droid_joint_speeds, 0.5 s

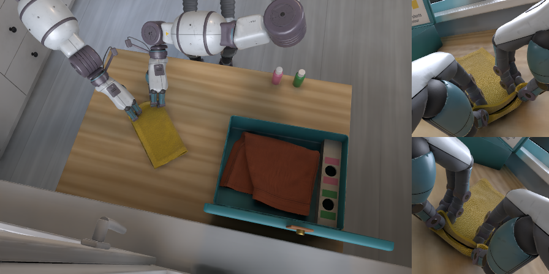R joints 123 68 -123 111 79 -18 6, 667 -284 782, 5 12 -99, 76 64 11, 1, tips 24 50 150, 30 72 154, 6 72 153. L joints 108 8 -110 109 26 -91 136, 623 -209 785, 23 -25 -94, -93 -32 -14, 0, tips 24 -53 149, 29 -74 153, 6 -70 152. Torso joints 408. Camera 1217 38 1873, -37 -4 -93, 0 100 -4

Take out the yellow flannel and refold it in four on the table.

[0.00, -0.01, 0.00, -0.01, 0.01, 0.00, -0.01, 1.00, -0.001, 0.005, -0.001, 0.000, -0.004, -0.001, 0.001, -0.004, -0.001, 0.00, 0.01, 0.00, 0.00, 0.00, 0.01, -0.01, 1.00, 0.000, -0.008, -0.001, 0.000, 0.005, -0.002, 0.002, 0.007, 0.000, 0.000]
